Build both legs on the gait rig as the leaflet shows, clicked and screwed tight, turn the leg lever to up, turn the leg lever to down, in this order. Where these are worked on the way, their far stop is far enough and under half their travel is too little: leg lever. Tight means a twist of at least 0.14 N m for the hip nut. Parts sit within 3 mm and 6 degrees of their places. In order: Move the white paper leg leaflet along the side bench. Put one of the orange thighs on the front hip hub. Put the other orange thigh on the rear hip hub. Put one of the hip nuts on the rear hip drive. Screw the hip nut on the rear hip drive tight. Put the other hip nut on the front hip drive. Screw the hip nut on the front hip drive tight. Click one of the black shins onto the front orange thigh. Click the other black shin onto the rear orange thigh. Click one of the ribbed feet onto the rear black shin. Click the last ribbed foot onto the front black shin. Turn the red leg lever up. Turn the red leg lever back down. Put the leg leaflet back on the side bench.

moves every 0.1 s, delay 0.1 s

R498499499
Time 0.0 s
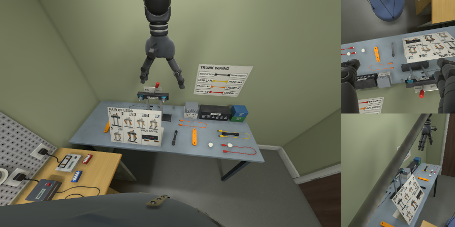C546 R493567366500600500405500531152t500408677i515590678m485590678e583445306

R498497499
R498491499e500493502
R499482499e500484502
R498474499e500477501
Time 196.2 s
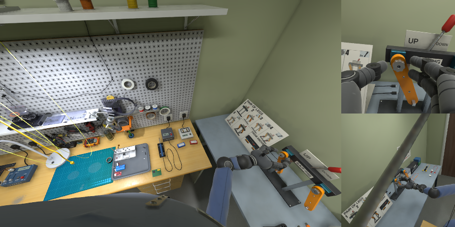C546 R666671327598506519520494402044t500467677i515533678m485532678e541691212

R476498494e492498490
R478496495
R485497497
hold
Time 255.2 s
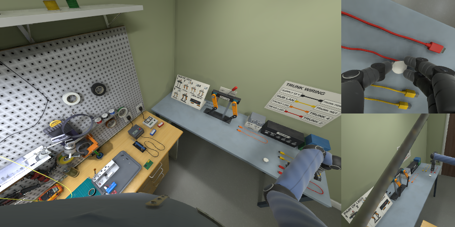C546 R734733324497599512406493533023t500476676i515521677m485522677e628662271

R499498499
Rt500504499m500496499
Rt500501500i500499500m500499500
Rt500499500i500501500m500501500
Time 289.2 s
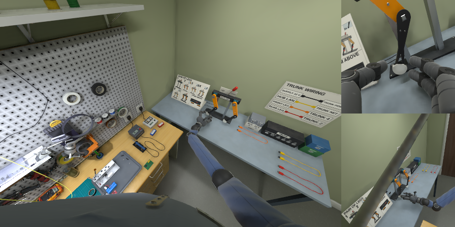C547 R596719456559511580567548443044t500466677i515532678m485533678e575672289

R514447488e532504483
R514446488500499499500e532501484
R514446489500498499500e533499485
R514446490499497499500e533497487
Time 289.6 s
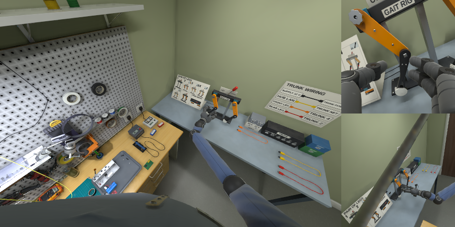C547 R602698451560511579568546443044t500466677i515532678m485533678e589674281

R516446492498497500500e535495489
R518446493498496501500e536493489
R521447495498494501500e539491489
R524448497497493501500e541488489
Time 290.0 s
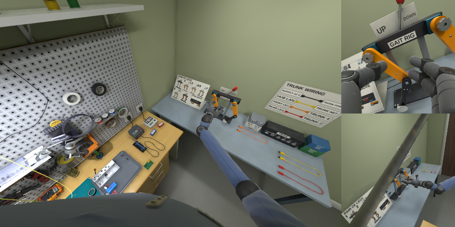C546 R610674448555515582570545445044t500466677i515532678m485533678e607671275

R528450501496492502500e542485491
R530453504496492503500e540484494
R533457506496494502500e535483497
R532463507496496501500e527484501
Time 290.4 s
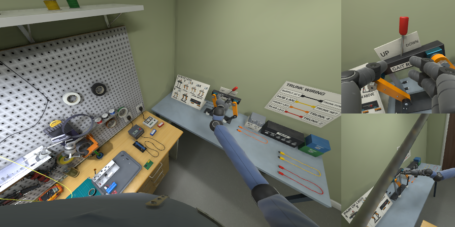C546 R622655449546521586574544450044t500466677i515532678m485533678e623665273

R527472507496498501500e518487505
R521479505497500500500
R510487503498500500500
hold
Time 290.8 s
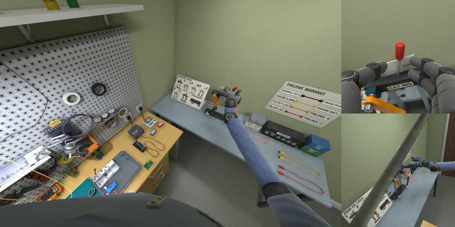C546 R633645452544526586575542449044t500466677i515532678m485533678e628661275

hold
R499498499
R500499501
R505500508
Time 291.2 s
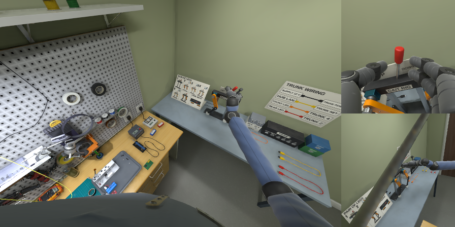C546 R633644452544526586575542449044t500466677i515532678m485533678e628661275

R510500515
R513499519e499493513
R511499518500499500500e500492512
R510499514e500494510
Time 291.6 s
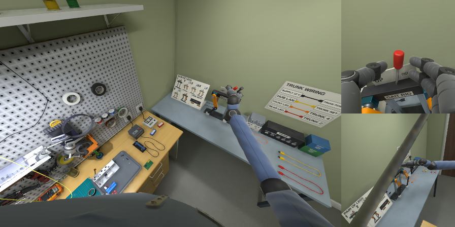C547 R638645459544526586575542449044t500466677i515532678m485533678e627658280

R507498510
hold
R500498501
Rm500501501
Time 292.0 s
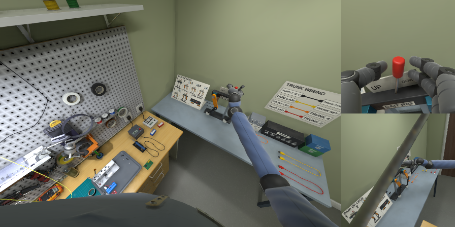C546 R640645462544526586575542449043t500466677i515532678m485532677e627658282

hold
Rt500505500i500495500m500498502
Rt500512500i500487500m500490501
Rt500512500m500490501
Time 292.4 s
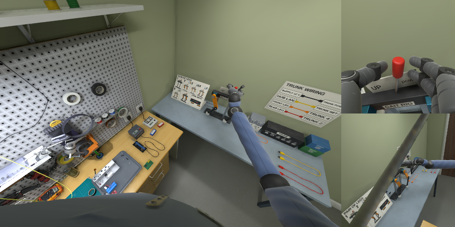C546 R640645463544527586575542449036t500471677i515528678m485530678e627658282

Rt500506500i500494500m500490501
Rt500504500i500497500m500496501
Rt500502499i500498499m500501500
Rt500506498i500495498m500499499
Rt500509497i500493498m500496498
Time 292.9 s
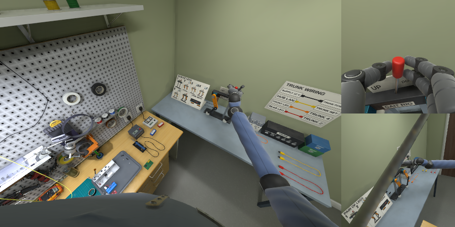C546 R640645463543527586575542449020t500478677i515520678m485521678e627658282

R499498500500500499500t500508497i500494498m500495498
R497497501499500497500t500509497i500494498m500494498
R494496503496500494500t500508497
R490494506494500490500t500508497i500493498m500493498
